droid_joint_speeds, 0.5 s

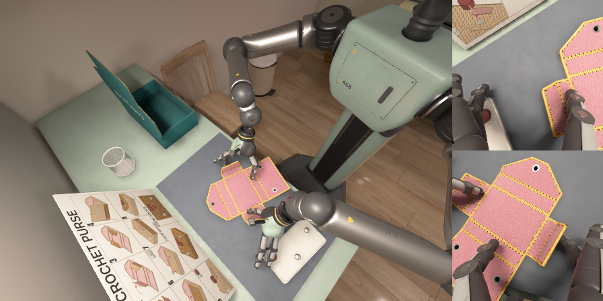R joints 68 41 -74 116 -71 -29 -148, 540 -73 46, 39 31 -87, 53 -85 -6, 100, tips 0 -59 145, 23 101 131, 0 58 146, -23 101 131. L joints 77 43 -86 107 -67 -34 -147, 612 155 36, 50 -10 -86, -36 -93 -10, 126, tips 0 76 145, 23 -102 129, 0 -74 147, -23 -102 129. Torso joints 739. Base. Camera 715 235 801, -20 -47 -86, -87 48 -6

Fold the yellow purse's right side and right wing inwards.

[0.21, -0.16, -0.14, -0.03, -0.04, 0.04, 0.21, 0.21, 0.000, 0.000, 0.000, 0.000, 0.000, 0.000, 0.000, 0.000, 0.000, 0.000, 0.000, 0.000, 0.00, 0.00, 0.00, 0.00, 0.00, 0.00, 0.00, 0.00, 0.000, -0.002, 0.001, 0.000, 0.000, 0.000, 0.000, 0.000, 0.000, 0.000, 0.000, 0.000, 0.000, 0.000, 0.000, 0.000]
